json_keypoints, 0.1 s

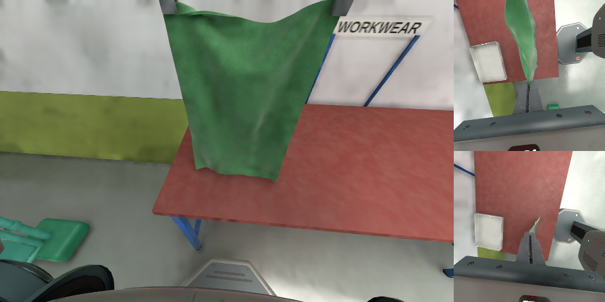R 486 -147 502, 14 0 -99, -99 2 -14, 3. L 490 137 503, 14 0 -99, -99 1 -14, 4. Base. Head 5 47. Camera 134 7 520, 68 6 -73, 8 -100 0
{"right": {"points": [469.9, -146.2, 621.2, 497.7, -146.7, 503.9, 474.7, -146.4, 500.7]}, "left": {"points": [473.5, 137.2, 621.7, 477.8, 137.1, 501.2, 502.0, 136.8, 504.5]}, "base": [0.0, 0.0, 0.000], "head": [0.085, 0.819]}

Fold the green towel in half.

{"right": {"points": [457.3, -146.6, 621.7, 485.5, -146.8, 504.5, 462.3, -146.6, 501.2]}, "left": {"points": [460.7, 138.0, 620.8, 465.3, 137.9, 500.3, 488.6, 137.6, 503.5]}}
